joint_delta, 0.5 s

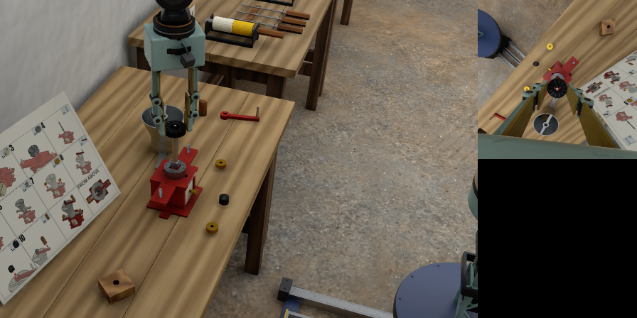R joints -21 51 77 0 51 75, 897 341 242, 0 0 -100, 81 59 0, 53. Torso joints 222. Camera 446 1470 1078, 20 -77 -61, -95 -29 6

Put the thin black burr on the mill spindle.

R499531511500457501491
